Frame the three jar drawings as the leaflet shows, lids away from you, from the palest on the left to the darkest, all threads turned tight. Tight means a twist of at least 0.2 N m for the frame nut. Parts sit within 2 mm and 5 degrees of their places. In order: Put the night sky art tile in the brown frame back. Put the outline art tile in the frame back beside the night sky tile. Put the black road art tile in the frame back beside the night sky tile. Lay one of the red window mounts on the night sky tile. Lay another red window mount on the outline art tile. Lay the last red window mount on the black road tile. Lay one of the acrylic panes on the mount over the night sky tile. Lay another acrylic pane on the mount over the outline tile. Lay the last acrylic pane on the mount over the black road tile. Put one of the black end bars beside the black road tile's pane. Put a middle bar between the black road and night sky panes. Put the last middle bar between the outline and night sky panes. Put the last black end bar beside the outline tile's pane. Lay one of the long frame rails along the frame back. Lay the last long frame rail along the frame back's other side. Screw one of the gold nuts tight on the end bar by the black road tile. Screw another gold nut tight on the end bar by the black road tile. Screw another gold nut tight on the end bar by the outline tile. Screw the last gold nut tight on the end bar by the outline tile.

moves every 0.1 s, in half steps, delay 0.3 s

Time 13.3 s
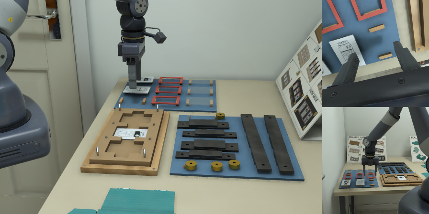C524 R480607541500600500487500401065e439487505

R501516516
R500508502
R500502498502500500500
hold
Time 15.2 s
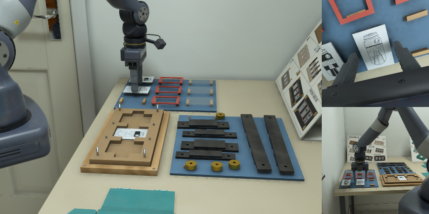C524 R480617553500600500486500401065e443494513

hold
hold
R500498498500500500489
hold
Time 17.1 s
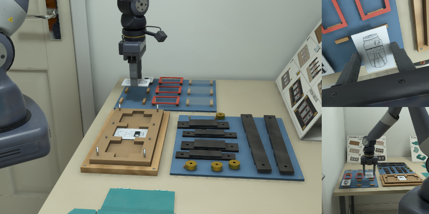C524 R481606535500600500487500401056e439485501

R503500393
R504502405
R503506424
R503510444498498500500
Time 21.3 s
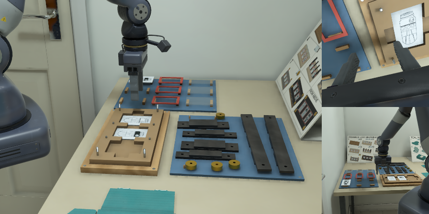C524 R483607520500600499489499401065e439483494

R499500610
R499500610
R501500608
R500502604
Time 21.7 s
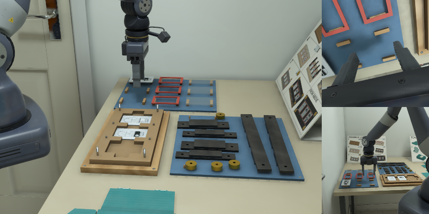C524 R483607541500600499489499401065e440487503

R500506592
R501512575
R500516551
R499516525
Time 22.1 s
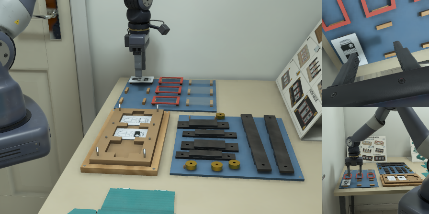C524 R483608567500600499489499401065e442497518

R500512510
hold
hold
hold
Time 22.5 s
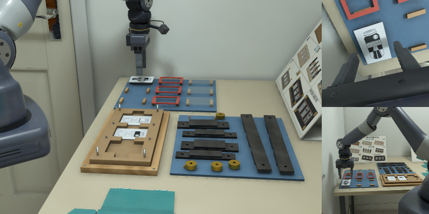C524 R483611577500600499489499401065e443502524

hold
hold
R499498496
hold
R499496496
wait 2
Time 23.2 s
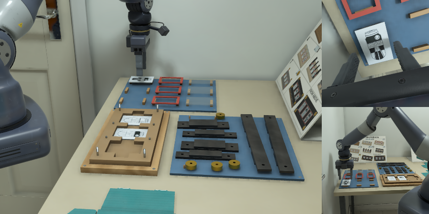C524 R483612577500600500489500401065e443502524

R500508498
R500518498
R500524498
R499528496
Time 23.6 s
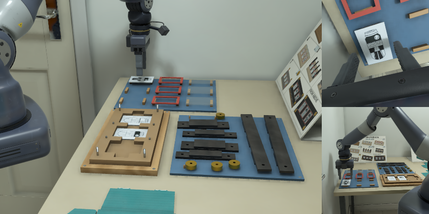C524 R483611577500600500489500401065e443502523

R499522496
R500510498
hold
hold
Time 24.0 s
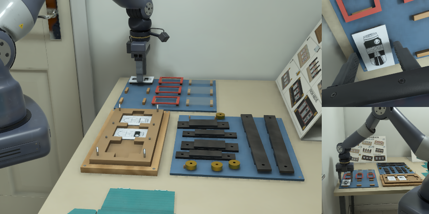C524 R483618577500600500489500401065e444505525

hold
R500498498500500500489
hold
hold
hold
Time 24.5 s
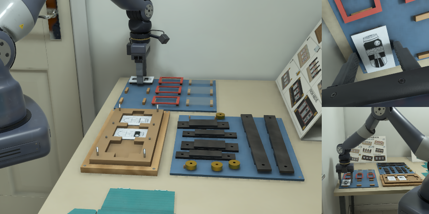C524 R483618577500600500489500401062e445505526

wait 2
R497492496
R499480496
R500464488
R499446474
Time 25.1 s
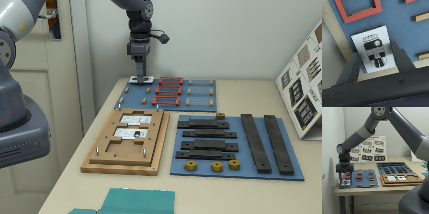C524 R483618577500600500489500401056e444505525

R498448447
R496464417
R496482397
R495492391
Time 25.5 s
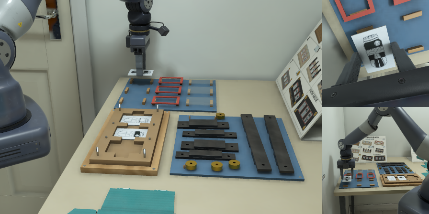C524 R483608571500600500489500401056e442498519

R496498387
R496498385
R494498387500500500500
R494498387
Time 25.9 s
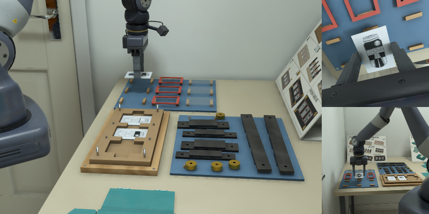C524 R482606552500600500489500401056e440490510

R496498387
R496498387
R494500389
R496500387
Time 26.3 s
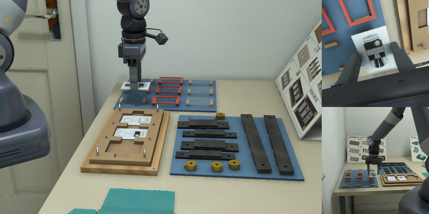C524 R481606527500600501489501401056e439483497

R496498389
R496498389
R496500387
R496500387
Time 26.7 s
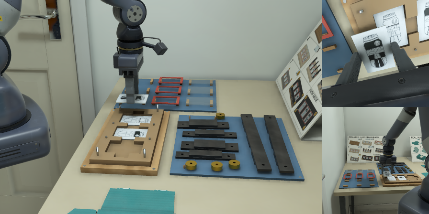C524 R480606500500600501489501401056e436478482

R496500389
R497500391
R498502405
R498506419
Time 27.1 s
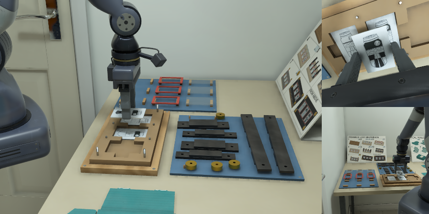C524 R479607475500600501489501401056e435477471

R499512441
R501514465
R501510485
R501504496500500500500
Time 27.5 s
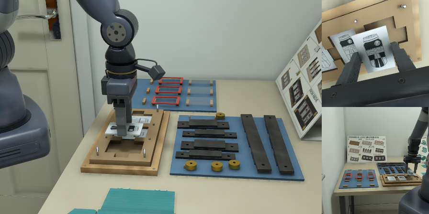C524 R478608458500600500489500401056e436477464

R500500498
hold
hold
hold
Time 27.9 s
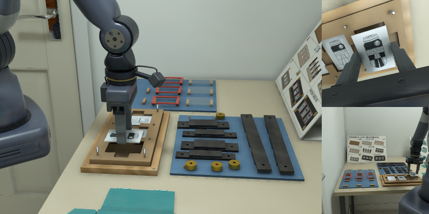C524 R479609456500600500489500401056e437478462

hold
R501500504
hold
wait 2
R500512498
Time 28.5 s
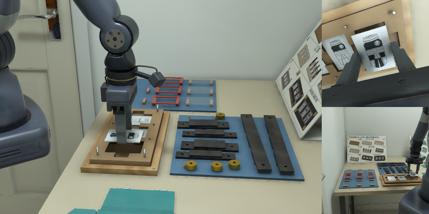C524 R479609457500600500489500401056e437478463

R498526498
R498532500
R500528500
R500520500
R500514498
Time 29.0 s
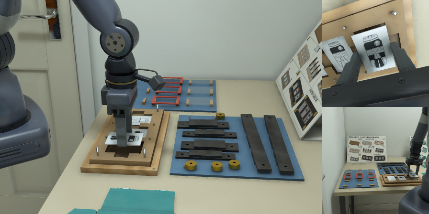C524 R479613456500600500489500401056e442480462

R498512500
R498510500
hold
hold
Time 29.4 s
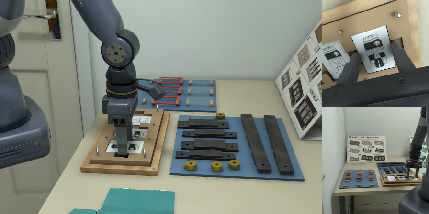C524 R479617456500600500489500401056e445482461

hold
R500500500500500500509
hold
hold
hold
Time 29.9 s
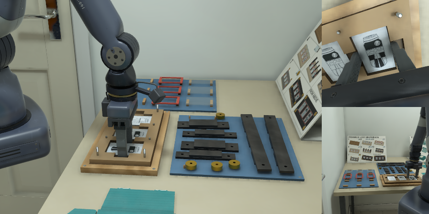C524 R479618456500600500489500401056e446482461

R498494500
R498484500
R501468506
R507450515
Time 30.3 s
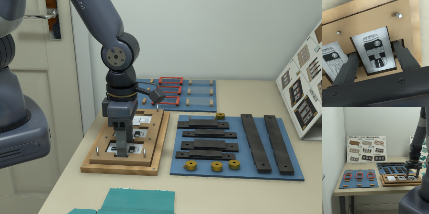C524 R479618456500600500489500401065e446482461

R514452538
R521466567
R530482590
R533494597
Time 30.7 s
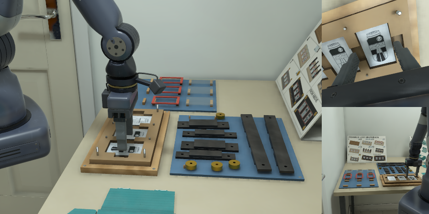C524 R479612458500600500489500401065e440479463

R534500601
R535500603
R533500604
R532502602
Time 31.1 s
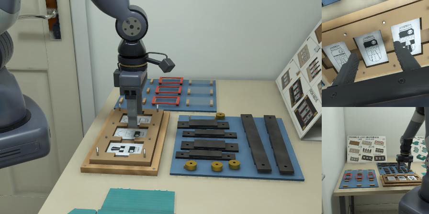C524 R485607475500600500489500401065e439478471

R534502601
R534500601
R534500601
R531504596
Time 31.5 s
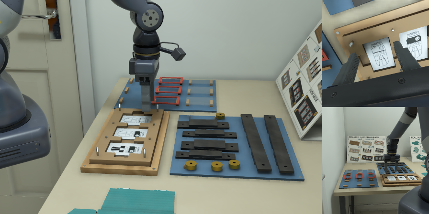C524 R492607498500600500489500401065e444482482

R527508584
R521514567
R515516546
R509516523
